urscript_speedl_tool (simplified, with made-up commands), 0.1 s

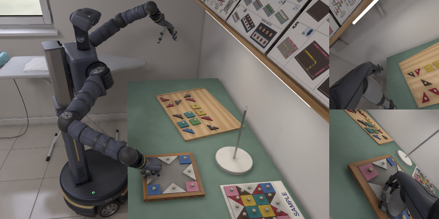R -37 902 804, 4 100 2, 85 -4 52, 3, tips 18 34 106, 18 58 108, 7 45 62, -10 42 56, -22 41 51. L 29 522 1547, 0 100 0, -87 0 -49, 96, tips 15 12 123, 21 -106 124, 4 -106 125, -13 -107 122, -28 -104 102. Base. Camera 1740, 1 56 83, 100 -2 0

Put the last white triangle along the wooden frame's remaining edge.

right: speedl(in_tool([-0.002, 0.001, -0.005, 0.00, 0.00, 0.00]), a=5)
right: rq_move(255)
right: set_thumb([0.005, -0.023, 0.020])
right: set_index([-0.005, 0.022, 0.005])
right: set_middle([0.000, 0.000, 0.000])
right: set_ring([0.000, 0.011, -0.003])
right: set_little([0.000, 0.000, 0.000])
left: speedl(in_tool([0.000, 0.000, 0.000, 0.00, 0.00, 0.00]), a=5)
left: rq_move(0)
left: set_thumb([0.000, 0.000, 0.000])
left: set_index([0.000, 0.000, 0.000])
left: set_middle([0.000, 0.000, 0.000])
left: set_ring([0.000, 0.000, 0.000])
left: set_little([0.000, 0.000, 0.000])
set_base([0.000, 0.000, 0.00])
